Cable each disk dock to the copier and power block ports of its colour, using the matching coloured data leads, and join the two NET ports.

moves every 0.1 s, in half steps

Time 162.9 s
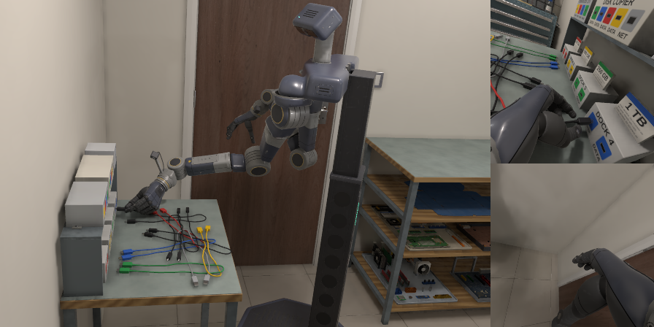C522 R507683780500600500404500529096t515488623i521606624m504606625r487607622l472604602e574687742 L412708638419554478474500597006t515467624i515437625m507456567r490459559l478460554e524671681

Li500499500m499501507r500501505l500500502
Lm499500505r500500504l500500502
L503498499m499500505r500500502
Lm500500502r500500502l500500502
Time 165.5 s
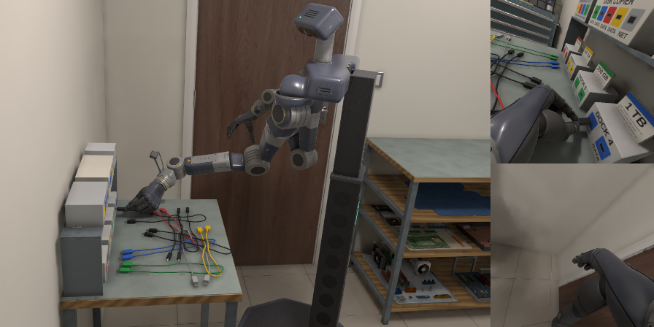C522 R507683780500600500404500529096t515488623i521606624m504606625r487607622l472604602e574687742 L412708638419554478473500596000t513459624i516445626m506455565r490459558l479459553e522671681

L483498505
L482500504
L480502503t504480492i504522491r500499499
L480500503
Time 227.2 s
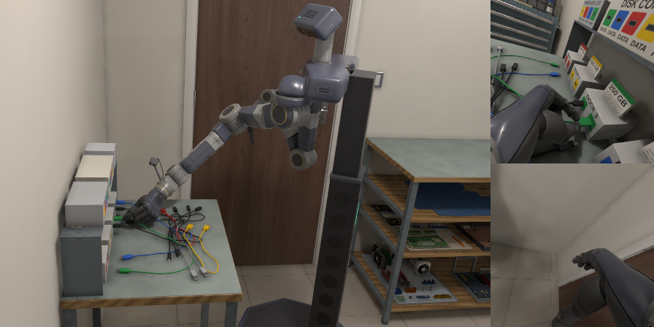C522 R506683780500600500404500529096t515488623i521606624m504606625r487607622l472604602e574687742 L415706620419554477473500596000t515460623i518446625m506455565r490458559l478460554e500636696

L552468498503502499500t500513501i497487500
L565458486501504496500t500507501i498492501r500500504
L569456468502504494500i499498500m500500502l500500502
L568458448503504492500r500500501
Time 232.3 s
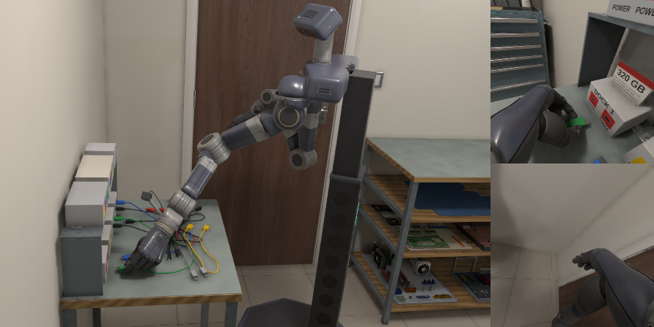C522 R506683780500600500404500529096t515488623i521606624m504606625r487607622l472604602e574687742 L431710553436576493489500599004t516467624i516440626m507456564r491459557l479460552e483651655

L511460487500468500500t501493498m500499500r499498500e443388494
L516464474500468500500l500499500e446378467
L524478453500468500500e456380435
L528496442501468498500
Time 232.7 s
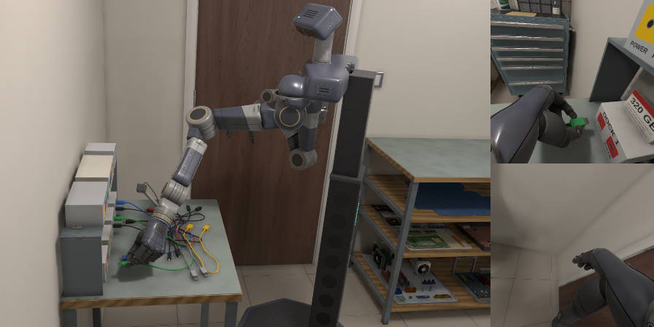C522 R506683780500600500404500529096t515488623i521606624m504606625r487607622l472604602e574687742 L434703547439576477465500594005t516468624i515440626m507455564r490457557l478459552e472627648

L526512448500468500500m500500501l500500501
L517524459499470502500
L512532479500470500500
L507534494501470498500e509508452
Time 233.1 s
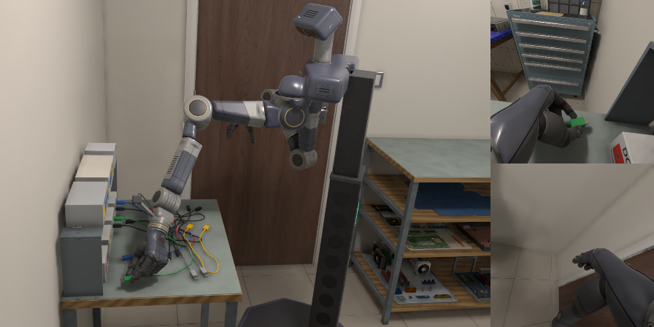C522 R506683779500600500404500529096t515488623i521606624m504606625r487607622l472604602e574687742 L438708537446576464444500583005t516468624i515440626m507455565r490457558l478459552e471614627

L506530502501480498500
L505522504
L503510503
hold
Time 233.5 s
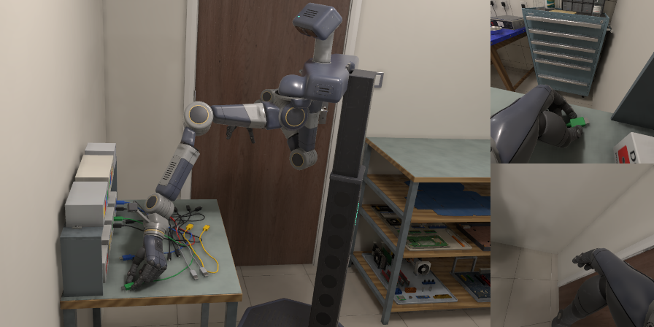C522 R506683780500600500404500529096t515488623i521606624m504606625r487607622l472604602e574686742 L439713537450576459437500578005t516468624i516440626m507455565r490457558l478459552e472618624

Lt501492498i501509497
Lt501490498i502510497m500500499l501500499
Lt500492498i501508498r500500499l500500499
Lt500497499i500502499l500500499
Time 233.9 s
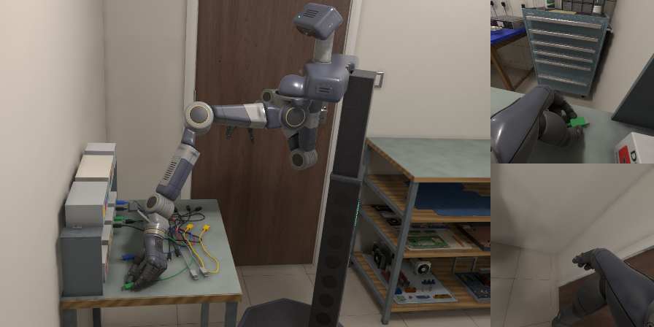C522 R506683780500600500404500529096t515488623i521606624m504606625r487607622l472604602e574686742 L439713537450576459437500578005t517468625i516440625m507455564r490457557l478459552e472618624

Lt500501500i500499500m500500501r500500501l500500501
Lt500502500i500498500m500500501r500500501l500500501
Lt500504500i500496500
Lt499505500i499495500
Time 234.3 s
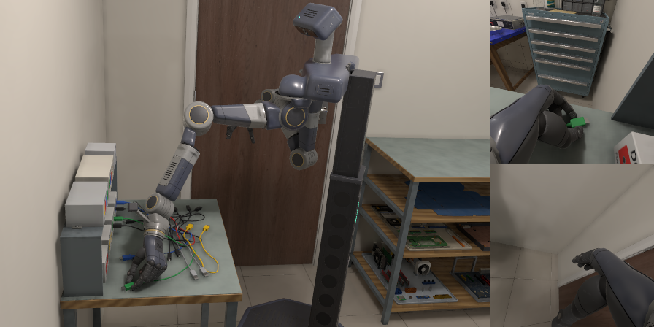C522 R506683780500600500404500529096t515488623i521606624m504606625r487607622l472604602e574686742 L439713537450576459437500578007t517469625i516439625m507455565r490457558l478459552e472618624

Lt499505500i499493500m500501503r500500502l500500502
Lt498505500i499493500m500501505r500499503l501502503
Lt498505500m499499504r500502505l501501503
Lt497504500i499495501m499499504r500501504l500500503
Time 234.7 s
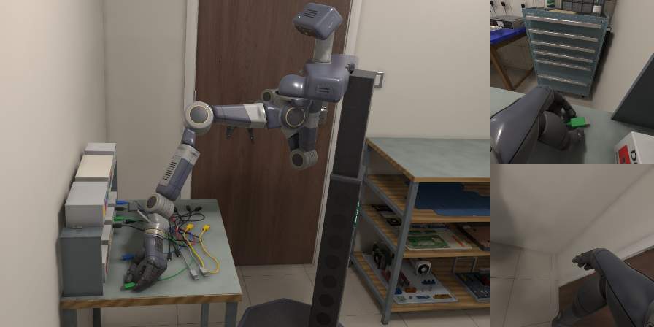C522 R506683780500600500404500529096t515488623i521606624m504606625r487607622l472604602e574686742 L439713537450576459437500578013t517473624i515434625m507456569r490458561l478460555e472618624

L502498501t497502500i499498501m499500505r500502505l501501504
L504484501t499495499i500503499m500501504r500501503e496496511
L504466500t500488498i501509498m500501500r500500499l501501500e495480519
L504442500507500494500t502484496i502514496m500500497r500500497l501500497e496446505
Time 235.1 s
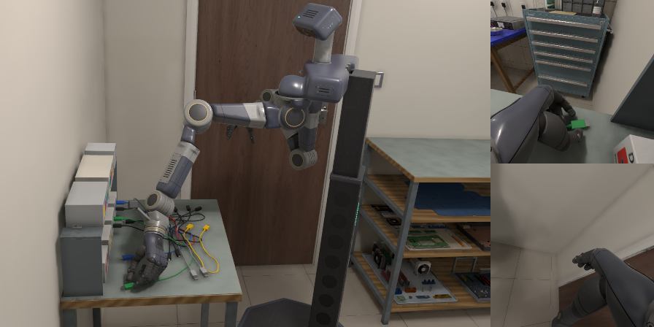C522 R506683780500600500404500529096t515488623i521606624m504606625r487607622l472604602e574687742 L439710537450577459437500578009t515470623i515435624m506457573r490459565l479461559e471616627

L510424502512500485500m500500497e504414484
L513416500515500482500t499509502i499494502m500500502r500500502l500500502e511404481
L513418499516500478500r500500502l500500502e514420486
L509434499517502476500m500500502r500500502e512444490
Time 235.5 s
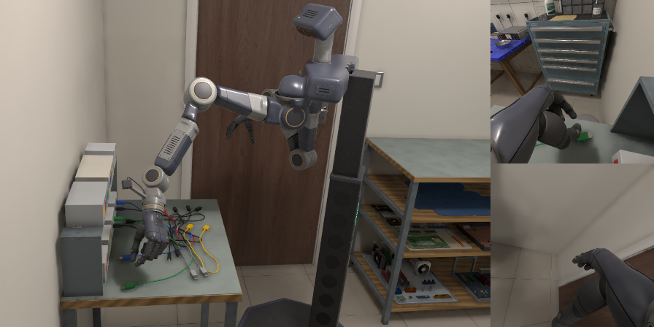C522 R506683780500600500404500529096t515488623i521606624m504606625r487607622l472604602e574687742 L441695537459585466437500577002t516465622i516440624m506457572r490459564l479461557e473597624

L506454502516502478500m500500502r500500502l500500501e511464487
L504474501510500489500e507482494
L504492501503500497500l500500501
L502498501
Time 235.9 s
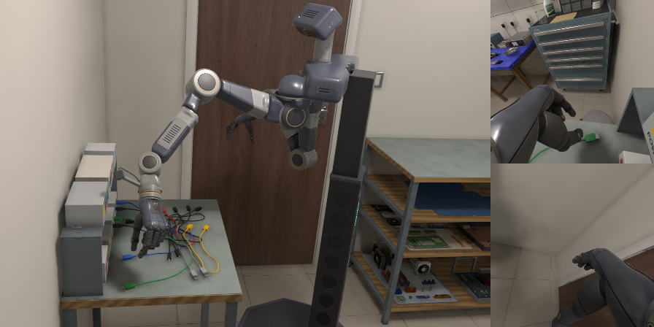C522 R506683780500600500404500529096t515488623i521606624m504606625r487607622l472604602e574687742 L442687537469592475437500578013t515473624i515434625m506457574r490459566l478461559e474592622

hold
L503498503t500499500i500501500
L510500519t501494499i501505499m500500499r500500499
L514502537499502502500t500499500i500501500m500499500e491500548
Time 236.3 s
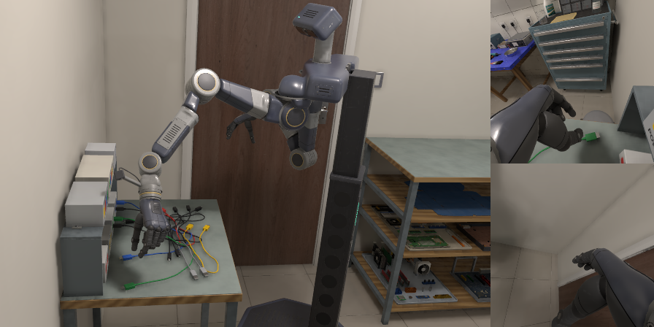C522 R506683780500600500404500529096t515488623i521606624m504606625r487607622l472604602e574687742 L443687539470592475437500578011t515472624i516435625m506457574r490459566l478461559e474592624

L511508562495506507500t500495499i500505499m500500499e485510582
L509514580491510512500t500501500i499498500m500500501e486518601
L507516592489512513500
L504520599491512512500t500502501
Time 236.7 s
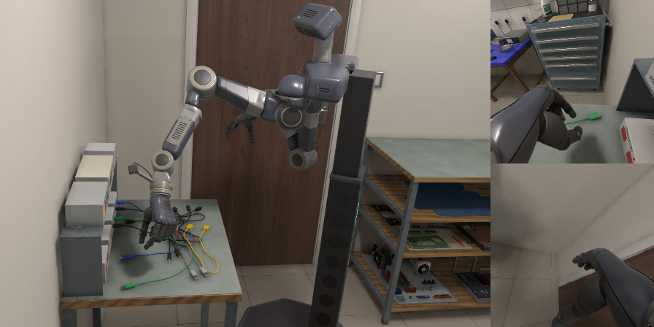C522 R506683780500600500404500529096t515488623i521606624m504606625r487607622l472604602e574687742 L444690555461588473443500582009t515470624i515436625m506457574r490459566l478461559e471595645

L498526599491512514500
L491534593491512514500
L478542566493512514500
L467548537493512514500
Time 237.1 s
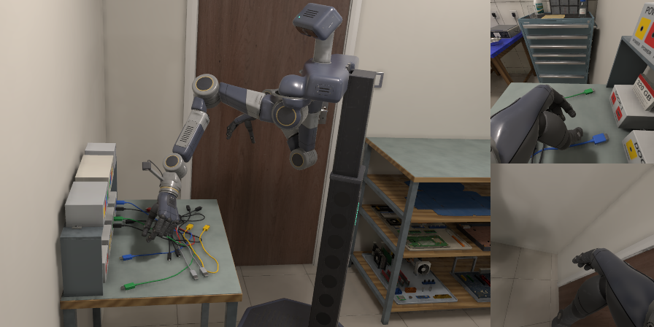C522 R506683780500600500404500529096t515488623i521606624m504606625r487607622l472604602e574687742 L442696573451582471450500586010t515471625i515435625m506456575r490459566l478461559e475608668

L468544512494510511500
L474532497497508509500
L487516495498506506500
L499504497
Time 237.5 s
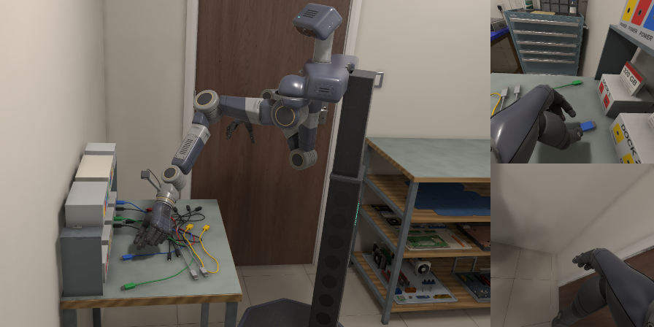C522 R506683780500600500404500529096t515488623i521606624m504606625r487607622l472604602e574687742 L435705575443577472456500590010t515471625i515435625m506456575r490459566l478461559e477621671

hold
hold
L489506494
L477514487499498502500
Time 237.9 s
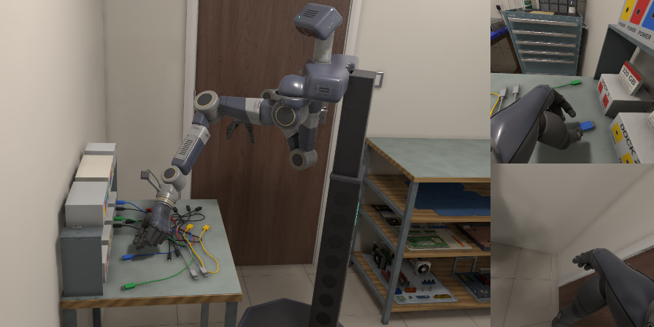C522 R507683780500600500404500529096t515488623i521606624m504606625r487607622l472604602e574687742 L434705575442577472456500590010t515471625i515435625m506456575r490459566l478461559e477621670

L475526487
L480532491500498500500
L491528495
L499522497
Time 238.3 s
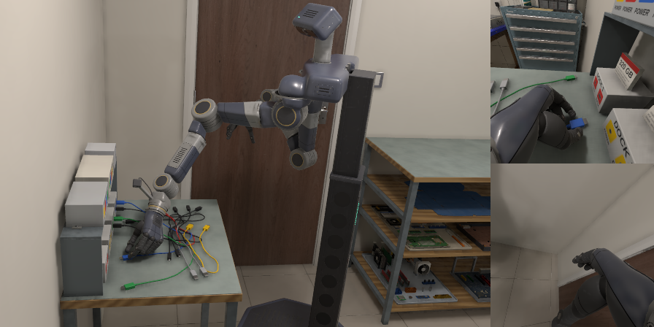C522 R506683780500600500404500529096t515488623i521606624m504606625r487607622l472604602e574687742 L429712573442576471455500589010t515471625i515435625m506456575r490459566l478461559e476627666

L503512499
hold
hold
Lt499501500
Lt499495500i500502501
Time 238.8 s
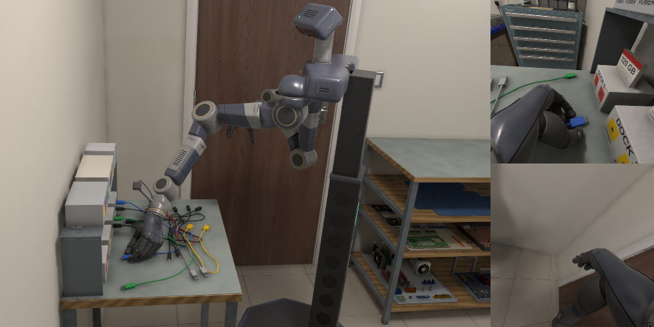C522 R507683780500600500404500529096t515488623i521606624m504606625r487607622l472604602e574687742 L429713573442576471455500589010t516471625i515435625m506456575r490459566l478461559e476629666

Lt499494500i500503501
Li500504500
Lt499494500i501507500
Lt499498499i500504499
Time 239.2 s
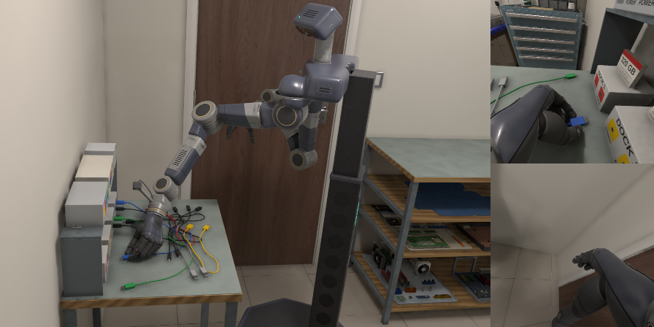C522 R507683780500600500404500529096t515488623i521606624m504606625r487607622l472604602e574687742 L429713573442576471455500589005t516467625i515438626m506457575r490459566l478461559e476629666

Lt500494498i501506498m500500499
Lt500490496i502510496m500500497r500500497l501500497
Lt500488496i502511496
Li501510497m500500497r500500497
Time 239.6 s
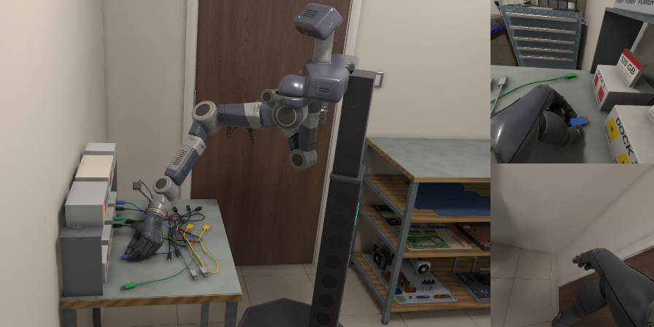C522 R506683780500600500404500529096t515488623i521606624m504606625r487607622l472604602e574687742 L429713573442576471455500589003t516466624i516439625m506456572r490460563l479461557e476629666

Lt500489497m500500497r500500497l501499498
Lm500500497l501499498
Lm500500497r500500497l500500498
Lm500500497r500500497l500500498
Lt500487496i502511497m500500497l500500498
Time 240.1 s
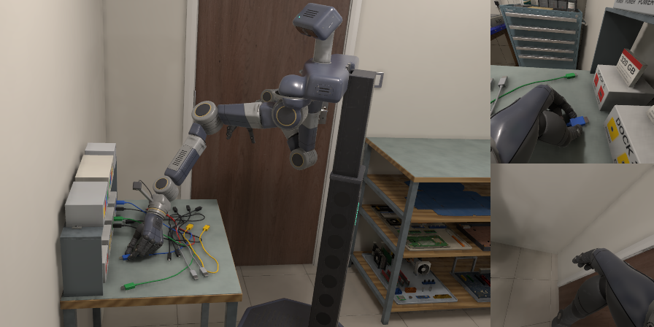C522 R506683780500600500404500529096t515488623i521606624m504606625r487607622l472604602e574687742 L429713573442576471455500589004t516466624i515439625m507456568r490460559l479460554e476629666

L501492498t500485495i502513496m500500497r500499497l500499498
L503482499500498500500m500500497l500499498
L502470501500488500500t501490497i502510497m500500497
L506464500500476500500t501493498i501507498m500499498r499499499l500499499
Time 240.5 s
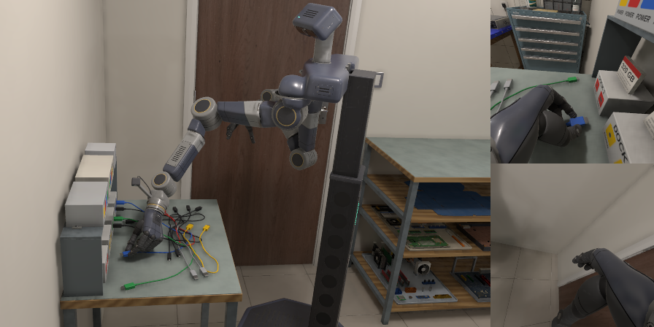C522 R506683780500600500404500529096t515488623i521606624m504606625r487607622l472604602e574687742 L429709572444576467449500586003t515466624i516439626m507456564r490459557l478459551e476625666

L519460494502468501500
L535462485502464501500t501493498m500500501r500499500l500500501
L551472476500464500500i501507498r500499501
L563486468500464500500
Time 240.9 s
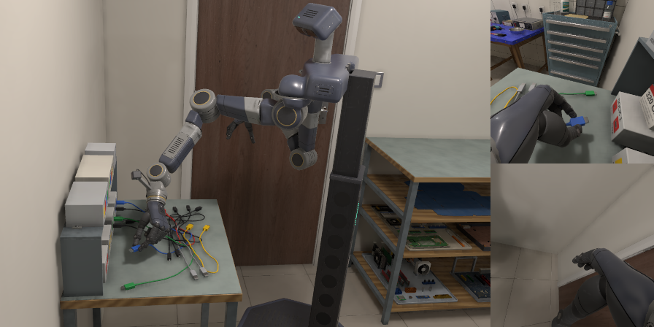C522 R506683780500600500404500529096t515488623i521606624m504606625r487607622l472604602e574687742 L438702568455577454428499569004t516466624i515438626m507456565r490458557l478459552e474618665

L569496464500462500500
L569506464500462500500
L557520472500464500500
L542532479500466500500
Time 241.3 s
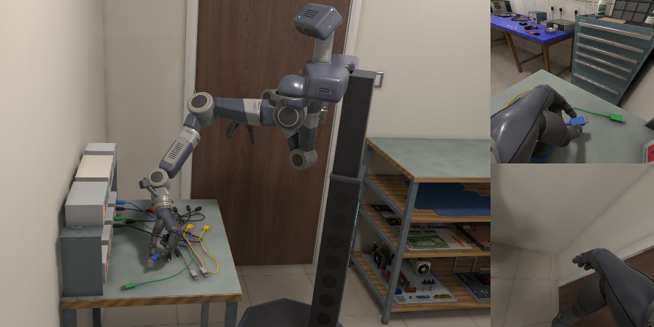C522 R507683780500600500404500529096t515488623i521606624m504606625r487607622l472604602e574687742 L452705561470577443411499546004t516466624i515438626m507456565r490457558l478459552e472620658

L524538487500468500500
L510538495500470500500
L504530500500482500500
L502520501
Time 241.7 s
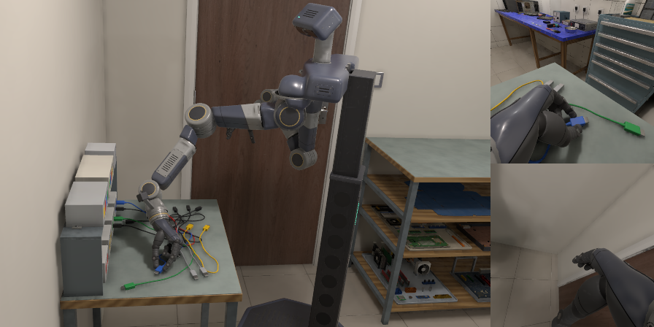C522 R506683780500600500404500529096t515488623i521606624m504606625r487607622l472604602e574687742 L454713559480577439405500530004t516466624i515438626m507456565r490457558l478459552e472627650

L502510501
hold
Lt500492498i501508498
Lt500490497i501510497m500500499r500500499
Lt500492498i501508498l500500499
Lt500497499i500503499l500500499
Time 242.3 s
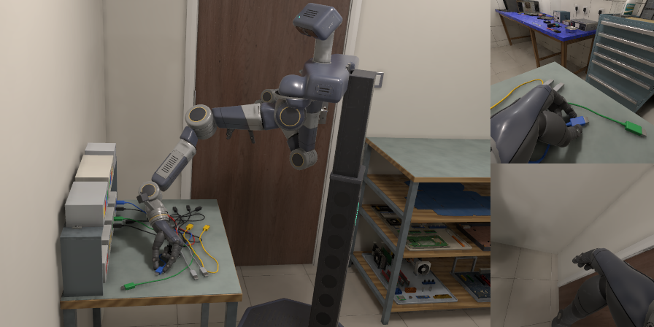C522 R506683780500600500404500529096t515488623i521606624m504606625r487607622l472604602e574687742 L454713559480576438405500530004t516466624i516439626m507456564r490458557l478459552e472628650

Lt500501500i500499500m500500501r500500501l500500501
Lt500502500i500497500m500500501r500500501l500500501
Lt500503500i500496500
Lt500504500i500495500
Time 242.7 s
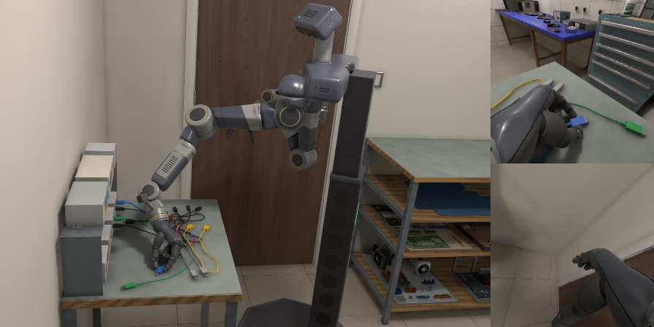C522 R506683780500600500404500529096t515488623i521606624m504606625r487607622l472604602e574687742 L454713559480576439405500530006t517468624i516438625m507456565r490458558l478459553e472628650

Lt499506500i499494500m500501503r500500502l500500502
Lt498506500i499494500m500502504r500500504l501502505
L502498501t497506500m500500506r500502506
L504484501i498495501m500500502l501500503e497484503
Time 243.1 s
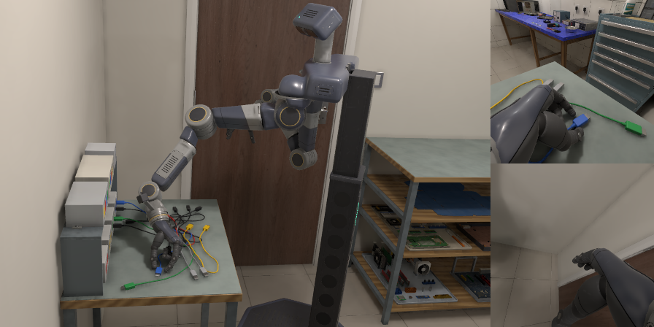C522 R506683780500600500404500529096t515488623i521606624m504606625r487607622l472604602e574687742 L454713559480576439405500530013t516473624i515433625m507457569r490458562l478461557e472628650

L504466501t498502500i499499501m499499505r500502504l501500503e493466506
L506442500508500496500t500494499i500503499e492444504
L511426500517500494500t502488498i502510498m500500501r500500499l500500499e493430502
L513418499524500494500t501497500i501504499m500500502r500500501l500501500e492422497
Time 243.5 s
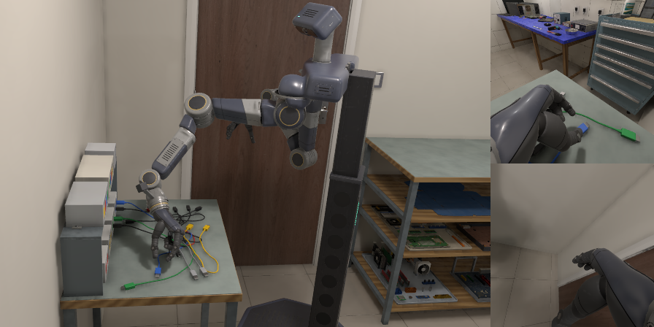C522 R506683780500600500404500529096t515488623i521606624m504606625r487607622l472604602e575686742 L455702559482581444405500530010t515470623i515434625m506457573r490460565l479460559e470616651

L516420497526500493500t501496499i501507499m500500499r500499499l500500499e498414482
L514432497526500493500t499506501i499497501m500500502r500500502l500500501e501428475
L510452497524500492500r500500501l500500501e502458477
L505474498515500495500e500486487
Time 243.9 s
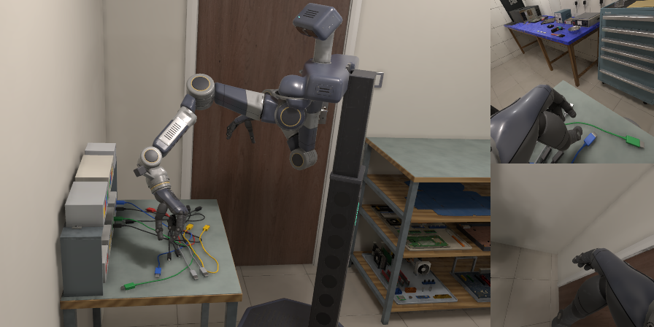C522 R507683780500600500404500529096t515488623i521606624m504606625r487607622l472604602e574687742 L458689559486590459405499530008t515470623i516436625m506457573r490460565l478461559e471601647

Lt500502501e500498496
hold
hold
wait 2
L501500503
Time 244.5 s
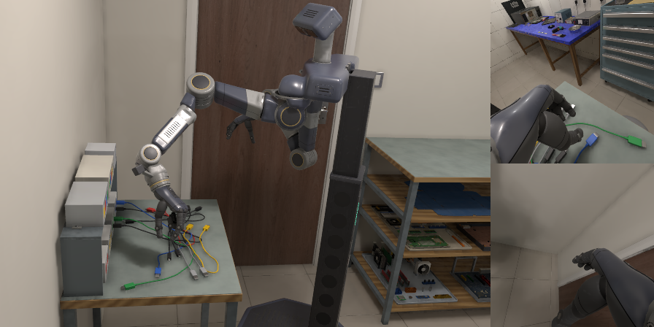C522 R506683780500600500404500529096t515488623i521606624m504606625r487607622l472604602e574686742 L458687559487592463405499530012t515473625i515434625m506457574r490460566l478461559e471601646

hold
hold
hold
L505502521497498501500t500496499i500502500
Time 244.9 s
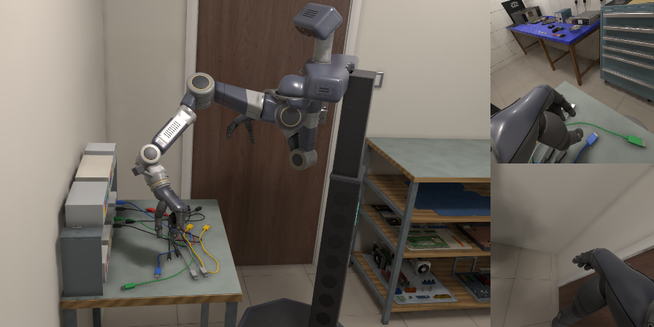C522 R506683780500600500404500529096t515488623i521606624m504606625r487607622l472604602e574686742 L458687560487592463405499530012t515473625i515434625m506457574r490460566l478461559e471601646

L506506543496492500500t501491498i501506499m500500498r500500498l501500499
L500512564489482502500t500499500i500501500m500499500r500499500l501500500
L494518579483474505500
L491526593482470504500m500500501r500500501l500500501
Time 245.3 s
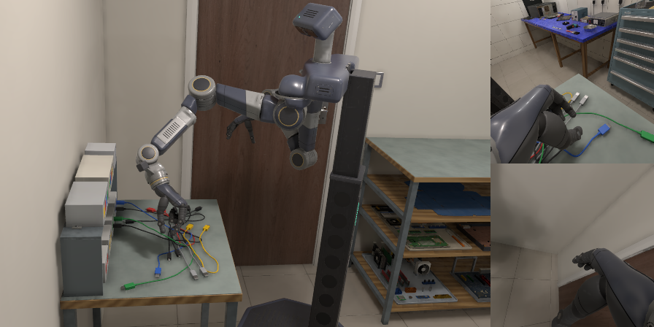C522 R506683780500600500404500529096t515488623i521606624m504606625r487607622l472604602e574686742 L457691575492587452401499515009t515470624i515436625m506456574r490459566l479461559e472605657

L491534593482470502500
L491546571482470502500
L495556543483470500500
L499550508484472498500
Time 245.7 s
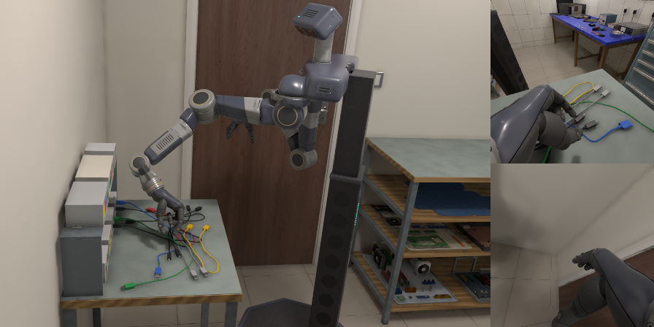C522 R506683780500600500404500529096t515488623i521606624m504606625r487607622l472604602e574686742 L456701588504580440400500493010t515471625i515435625m507457574r490460566l479461560e473618662

L502538488485476499500
L503520486
hold
L502498501
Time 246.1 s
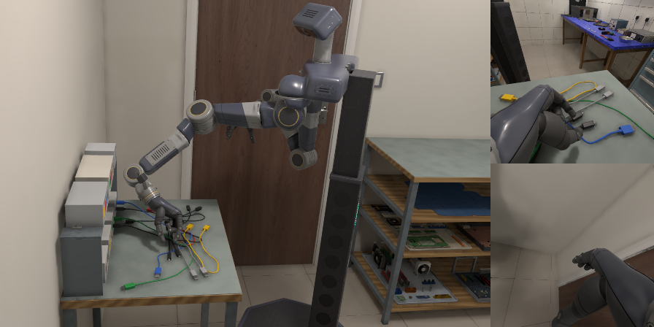C522 R506683780500600500404500529096t515488623i521606624m504606625r487607622l472604602e574686742 L456705586509577436401499485010t515471625i515435625m507457574r490460566l479461560e472625656

L503498503500500500500
hold
L501500496t500498500
L503502486t500494499i500504499m500500499r500500499l500500499
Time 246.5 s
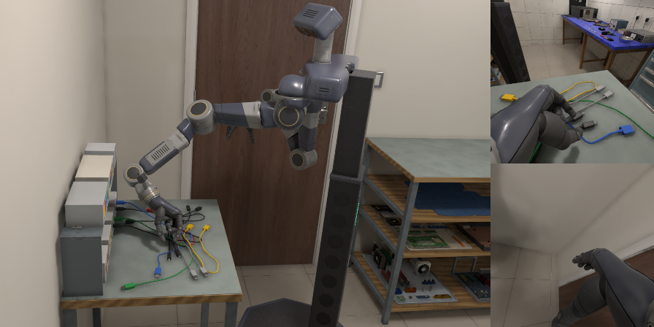C522 R506683780500600500404500529096t515488623i521606624m504606625r487607622l472604602e574686742 L456705586510576436401500485010t515471625i515435625m507457574r490460566l479461560e472625655

L506506477t500499500i500501500m499500500r499500500l501500500
L508514471t500495499i500504499r500500499l500500499
L507518470t500502500i500499500m500500501r500500501l500500501e495516466
L506524477
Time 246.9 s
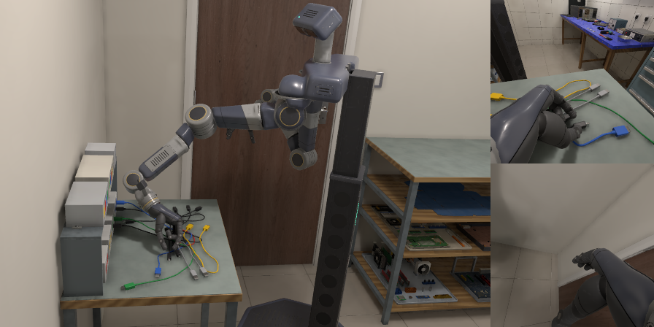C522 R506683780500600500404500529096t515488623i521606624m504606625r487607622l472604602e574687742 L457709579510576436401500485005t515468624i516438625m506457574r490460566l479461560e472628650

L505526487i500499501
L502522494
L503516497r500500499l500500499
hold
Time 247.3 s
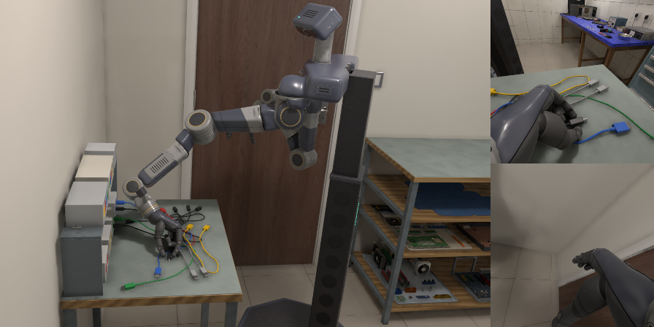C522 R506683780500600500404500529096t515488623i521606624m504606625r487607622l472604602e574687742 L457713578510576436401500485007t515470624i516439625m506457574r490460566l478461560e473632647

Li499498500
L504502501i499497500
hold
Lt500497500i499501501
Lt500496500i500501501
Li500503500
